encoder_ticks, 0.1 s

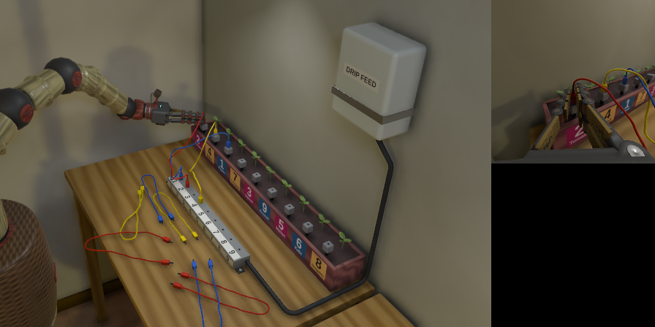R joints -52 69 9 56 -101 69 -45, 767 527 151, 95 -27 -13, -27 -96 1, 11. Torso joints 261. Base. Camera 344 -1210 1141, 28 78 -56, 95 -31 3
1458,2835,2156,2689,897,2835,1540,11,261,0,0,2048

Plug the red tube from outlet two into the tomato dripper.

1458,2835,2156,2690,896,2834,1542,24,261,0,0,2048
